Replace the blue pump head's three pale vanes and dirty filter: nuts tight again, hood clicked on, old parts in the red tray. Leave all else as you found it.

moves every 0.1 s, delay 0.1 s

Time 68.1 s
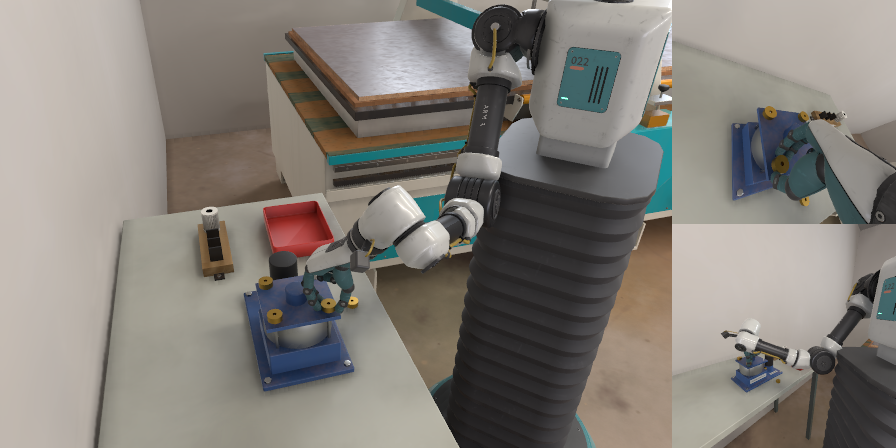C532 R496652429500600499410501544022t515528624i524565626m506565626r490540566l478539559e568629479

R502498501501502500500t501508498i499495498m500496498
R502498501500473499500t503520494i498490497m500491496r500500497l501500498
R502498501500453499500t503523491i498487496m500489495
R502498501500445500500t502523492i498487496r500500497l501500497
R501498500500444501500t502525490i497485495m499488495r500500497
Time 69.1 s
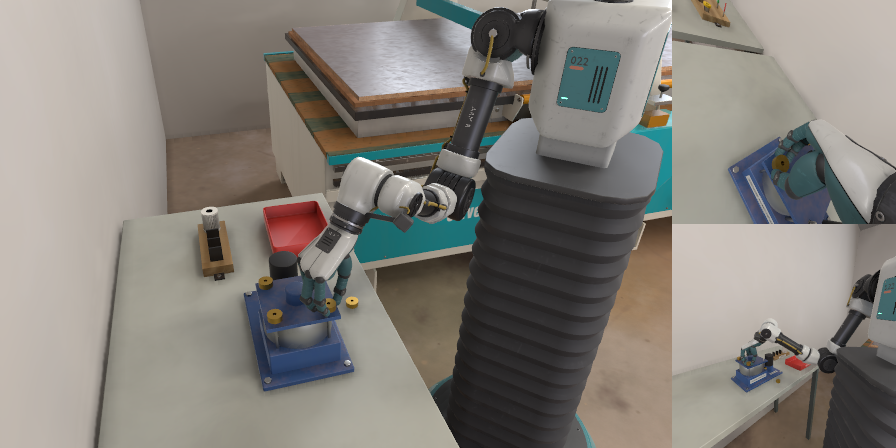C532 R497652429500600501436501423016t517531624i524563626m505562625r490540560l479540554e560637501

R501498499499449499500
R501497499500447499500m501487494r500501498l500501498
R501497500500445499500
R502497500500445499500
R502497500499446499500t501526490i497486495m500489495r499501499
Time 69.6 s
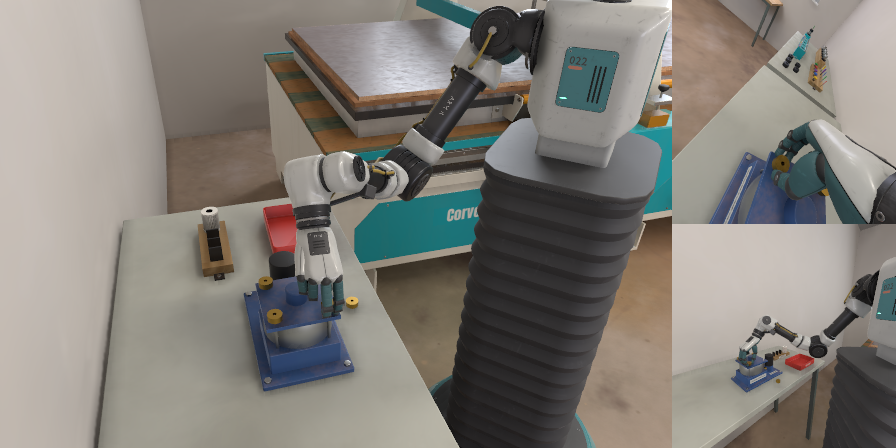C532 R496652429500600501529501404016t516531624i524562625m506562625r490542557l478541551e537628510

R502497500499463500500t500511497i499494498m500495498r500501500
R502497500499488500500t500499500i500501500m500501500r500500501
R502497500500517500500t500498500i500503500m500503500
R502498500500540500500t500497499i500505500m500505500r500499500
R502498501500551501500
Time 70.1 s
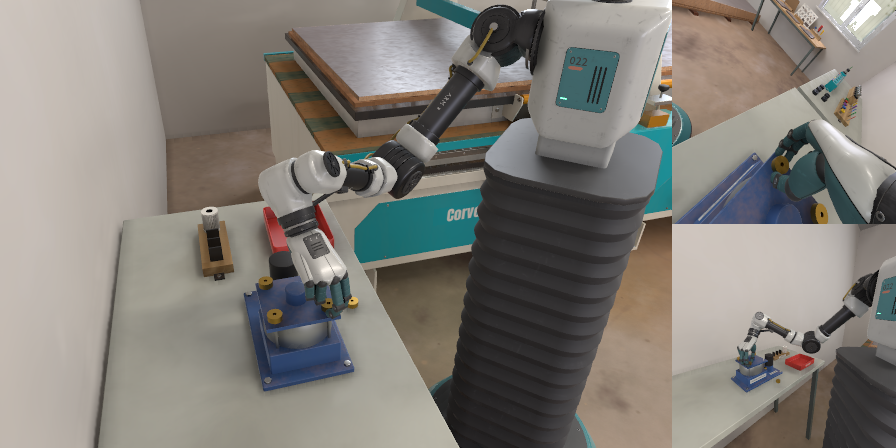C532 R496651429500600501551500414023t515527624i524565625m506564625r490542557l478542551e532623503

R502499501500556500500t501499500
R501499499500555500500t500499500r500500502l500499502
R501498499500553501500m500501500r500500504l500499503
R501498499500552501500t499499500i499501500r500499503
R501499500500551501500r500497504l501498503
